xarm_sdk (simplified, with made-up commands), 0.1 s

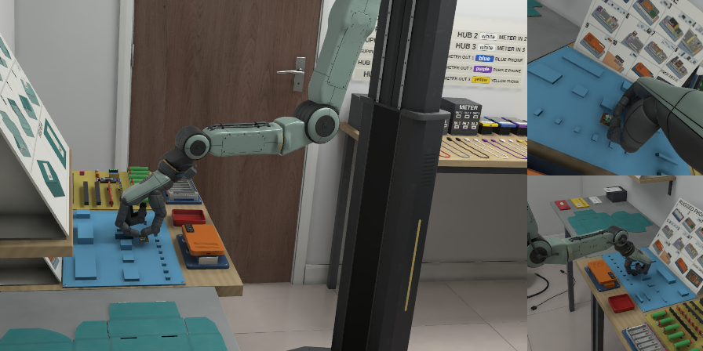R 635 -42 16, 2 13 -99, 93 -37 -3, 0, tips 22 45 129, 25 67 131, 8 52 79, -14 50 71. Camera 1319 1510 705, -53 -80 -29, -85 53 9
arm.set_servo_cartesian([635.1, -41.6, 16.3, -178.5, -7.2, 68.1])
arm.set_gripper_position(0)
arm.move_thumb(22.4, 45.4, 128.6)
arm.move_index(24.6, 67.5, 130.6)
arm.move_middle(8.1, 52.4, 79.2)
arm.move_ring(-13.5, 49.7, 71.0)

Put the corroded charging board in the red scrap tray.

arm.set_servo_cartesian([635.2, -41.5, 16.9, -178.4, -7.1, 68.1])
arm.set_gripper_position(2)
arm.move_thumb(23.3, 51.2, 125.9)
arm.move_index(25.7, 62.8, 128.2)
arm.move_middle(8.1, 53.4, 76.2)
arm.move_ring(-13.5, 50.7, 68.0)
